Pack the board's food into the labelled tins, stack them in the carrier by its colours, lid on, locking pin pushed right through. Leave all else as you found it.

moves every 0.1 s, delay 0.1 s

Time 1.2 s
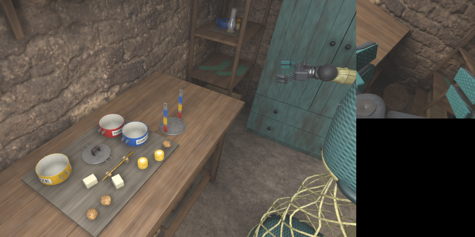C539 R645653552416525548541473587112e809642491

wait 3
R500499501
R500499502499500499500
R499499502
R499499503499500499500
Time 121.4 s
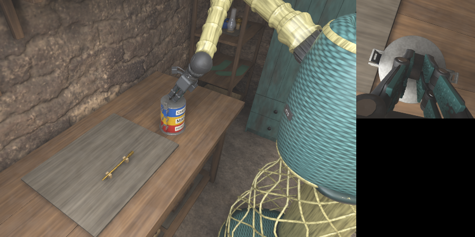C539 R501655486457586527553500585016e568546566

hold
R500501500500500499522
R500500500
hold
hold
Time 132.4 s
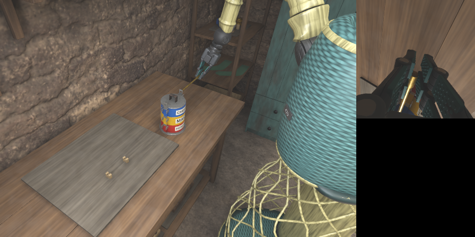C539 R536658545463593500581532450013e580488530

R499500492500501501500
R497500490
R495499489
R494499490
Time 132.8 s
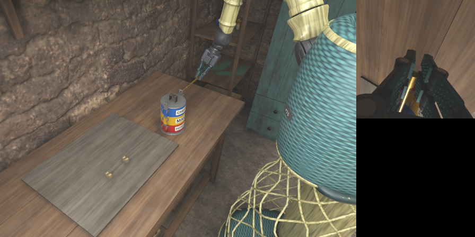C539 R535658542462593500580533450013e575487526

R495500491
R497500495
hold
R500499499
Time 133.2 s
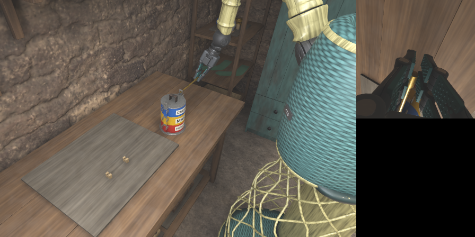C539 R534658539462593500580533450013e573487524

hold
hold
R498499497
R496499493
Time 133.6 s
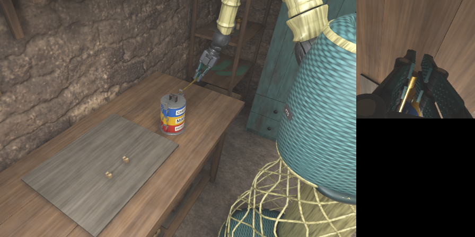C539 R534658539462593500580533450013e572487523

R492499487
R489499482
R487499479
R486499477
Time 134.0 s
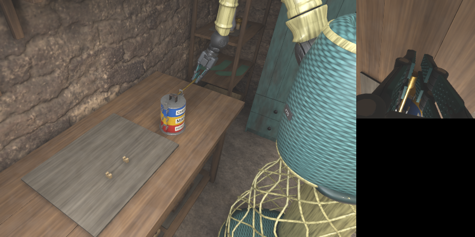C539 R530658533462593500580533450013e565487516

R486499477
R486499477e482499475
R486499477
R486499477
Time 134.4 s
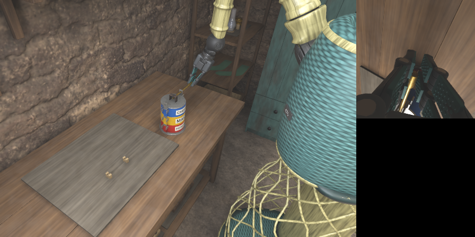C539 R524658523462593500580533450013e557487504

R488499482
R492500487
R496500493
hold
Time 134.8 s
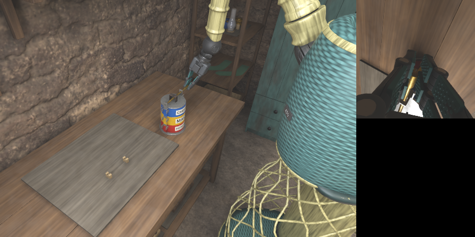C539 R519658516462593500580533450013e553487498

hold
hold
hold
R498499497500499500500
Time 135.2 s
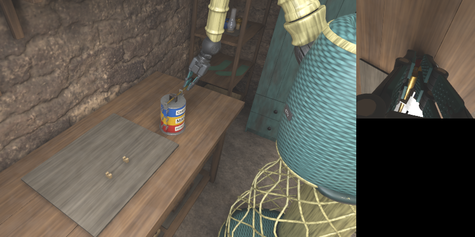C539 R519658516462593500580533450013e553487498

R496499495
R494499493
R494499491
R495499490
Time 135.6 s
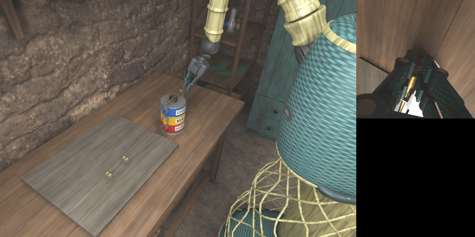C539 R517658514462593500580533450013e552487496

R495499490
R495500491
R495500492
hold
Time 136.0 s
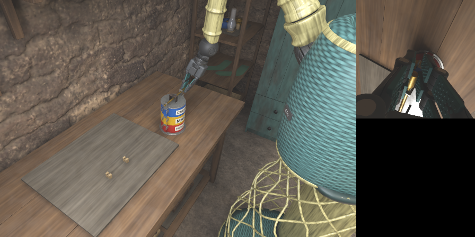C539 R515658510462593500580533450013e550487492

R499499498
hold
hold
R500500500500500500513
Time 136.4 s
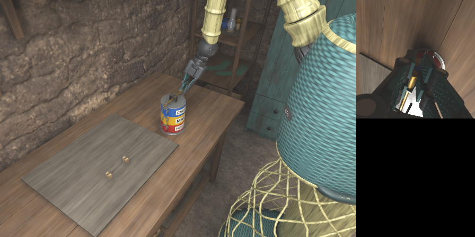C539 R514658509462593500580533450013e550487491

hold
hold
hold
R501498499
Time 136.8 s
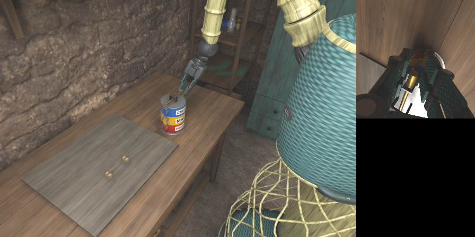C539 R514658509462593500580533450026e550487492

R504490500
R508482501
R512475504
R513474505
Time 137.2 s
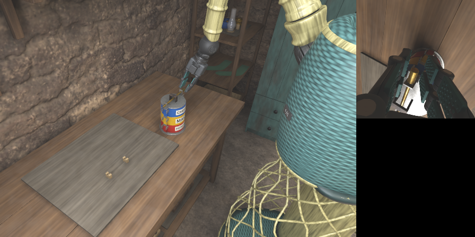C539 R517653510462593500580533450026e559481494

R508484504e523487503
R503495501e500496489
Re488500481
Re486501478
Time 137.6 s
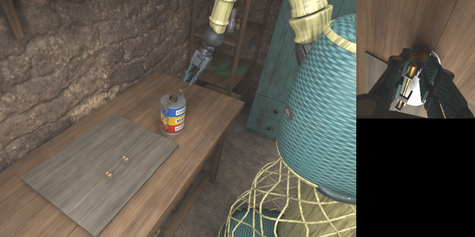C539 R520647511462593500580533450026e563477491

Re485502477
Re484503475
Re483505472
Re482506470
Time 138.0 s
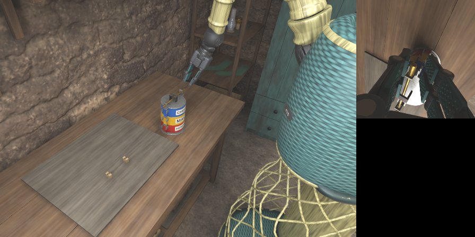C539 R520647511462592500580533450026e556479481

R504492502500500500539e496498480
R512476508e530481501
R519466513e555470518
R519466512e560472522
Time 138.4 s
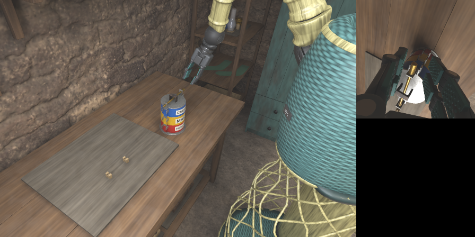C539 R522641513462593500580533450062e566472479

R514474510500500499500e560479530
R508484505500500499500e566488553
R504490503e562497560
R502495502500500501500e535501536
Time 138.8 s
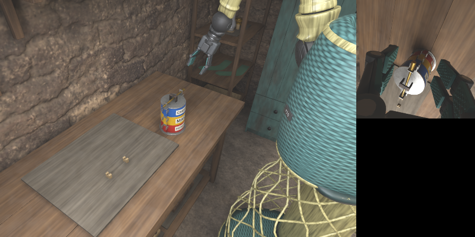C539 R528631517462593500580533450065e593466499

hold
hold
hold
hold
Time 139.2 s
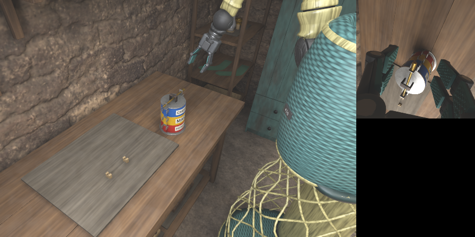C539 R528630517462592500580533450065e595467501

hold
hold
hold
hold
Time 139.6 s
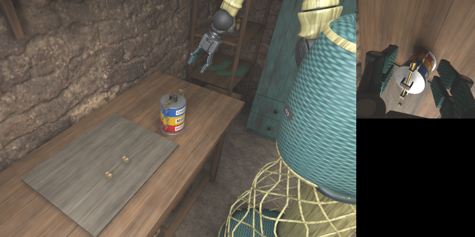C539 R528630518462592500580533450065e595467502

hold
hold
hold
hold
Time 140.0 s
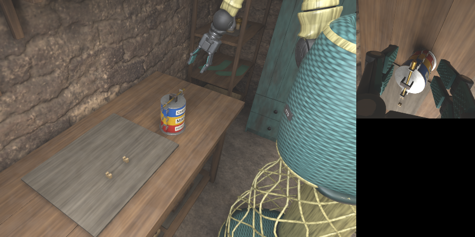C539 R528630518462592500580533450065e595467502

hold
hold
hold
hold
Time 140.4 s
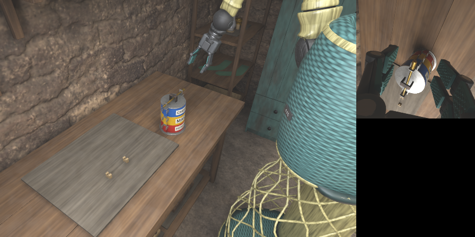C539 R528630517462592500580533450065e595467502

hold
hold
hold
hold
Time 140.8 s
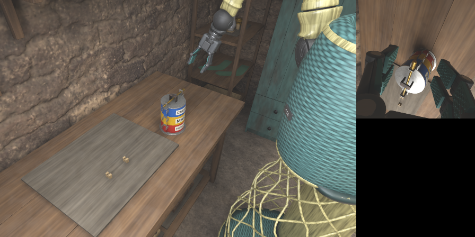C539 R528630517462592500580533450065e595467502

done
